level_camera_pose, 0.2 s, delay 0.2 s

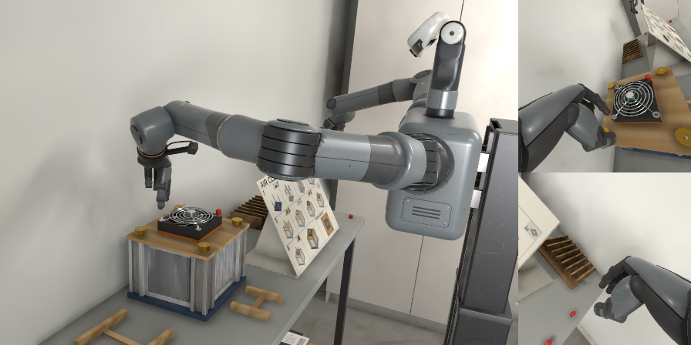R 233 493 1832, 1 100 0, -99 1 17, 28, tips 16 25 124, 26 69 125, 6 69 125, -13 40 67. L -209 415 1103, 0 100 0, 13 0 -99, 19, tips 17 -21 124, 26 -71 126, 6 -44 75, -13 -41 66. Base. Camera 697, 2 29 96, 100 -6 0
R558623708501600500401501517028t500500500i500500500m500500500r500500500 L448604526500600500513500401019t500500500i500500500m500500500r500500500 B500500500

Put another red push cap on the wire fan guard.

R558648708500600500401500517027r500500499 L448604526500600500513500401020t501500500m500500499
